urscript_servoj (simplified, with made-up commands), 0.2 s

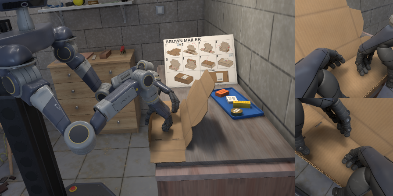R joints 28 58 -63 85 51 -90 39, 515 -81 867, -36 14 -92, 93 14 -34, 60, tips 15 9 125, 21 85 125, 4 81 125, -13 81 121, -28 88 109. L joints 9 35 -24 86 44 -72 11, 552 -7 896, -10 -56 -82, -94 33 -11, 83, tips 4 5 122, 21 -93 125, 4 -93 125, -13 -95 122, -28 -95 107. Torso joints 527. Base. Camera 570 -968 1390, -8 91 -41, 99 5 -9
right: servoj([0.4815, 1.0163, -1.1006, 1.4759, 0.8939, -1.5701, 0.6794])
right: rq_move(97)
right: set_thumb([0.015, 0.009, 0.125])
right: set_index([0.021, 0.085, 0.125])
right: set_middle([0.004, 0.081, 0.125])
right: set_ring([-0.013, 0.081, 0.121])
right: set_little([-0.028, 0.088, 0.109])
left: servoj([0.1553, 0.6023, -0.4141, 1.5010, 0.7751, -1.2571, 0.1933])
left: rq_move(34)
left: set_thumb([0.004, 0.005, 0.122])
left: set_index([0.021, -0.093, 0.125])
left: set_middle([0.004, -0.093, 0.125])
left: set_ring([-0.013, -0.095, 0.122])
left: set_little([-0.028, -0.095, 0.107])
set_torso([0.527])
set_base([0.000, 0.000, 0.0000])

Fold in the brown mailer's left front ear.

right: servoj([0.4746, 0.9970, -1.1084, 1.4184, 0.9067, -1.5542, 0.6539])
right: rq_move(79)
right: set_thumb([0.014, 0.013, 0.125])
right: set_index([0.020, 0.090, 0.126])
right: set_middle([0.002, 0.099, 0.127])
right: set_ring([-0.013, 0.101, 0.122])
left: servoj([0.2200, 0.5810, -0.3771, 1.6396, 0.7098, -1.3680, 0.3315])
left: rq_move(47)
left: set_thumb([0.015, 0.000, 0.124])
left: set_ring([-0.013, -0.094, 0.122])
left: set_little([-0.028, -0.095, 0.108])
set_torso([0.525])
set_base([0.000, 0.000, -0.0004])
